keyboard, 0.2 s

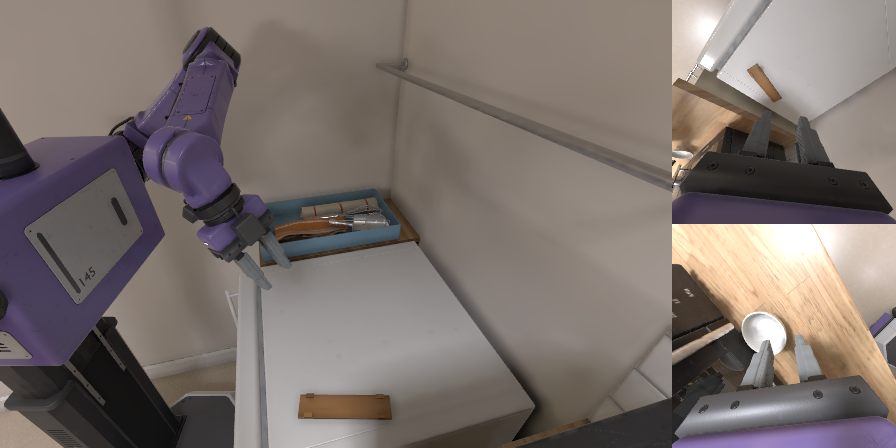R -19 512 -186, 30 95 -7, -93 30 22, 32. L -112 345 370, 42 91 -2, 60 -25 76, 36. Base. Camera 644, -1 57 82, 100 2 0

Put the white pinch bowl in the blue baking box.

R> d6 f17 s2 j1 x4
